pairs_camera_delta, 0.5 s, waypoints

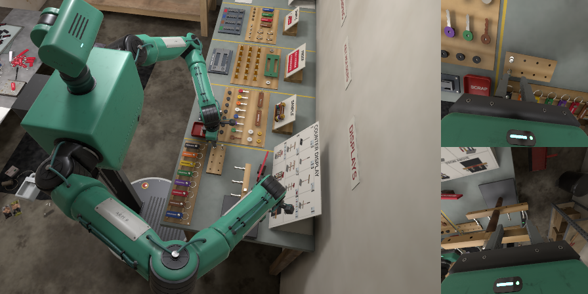R 103 227 1050, -21 48 85, -17 84 -51, 50. L -25 -26 1422, 9 53 84, -16 84 -51, 26. Base. Camera 1299, 1 -52 -85

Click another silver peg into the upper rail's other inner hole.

R: position x=+0 y=+0 z=-1 rotation rx=-0.3 ry=-0.7 rz=+0.0 | L: position x=-4 y=-7 z=+16 rotation rx=+0.8 ry=-4.5 rz=+2.8 | base forward=+0 left=+0 turn_left=+0.0
